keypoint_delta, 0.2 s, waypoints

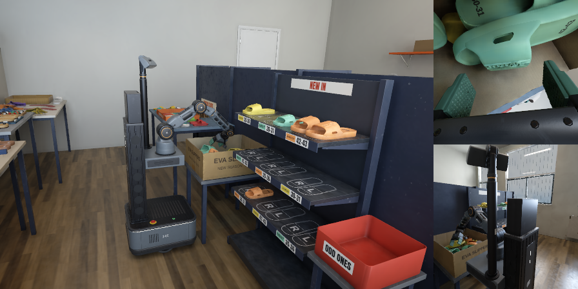R 6 648 2290, -63 69 35, -71 -32 -63, 94. Base. Camera 1375, 1 27 96, 100 -3 0

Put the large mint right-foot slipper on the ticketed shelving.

R492506504 B500500500
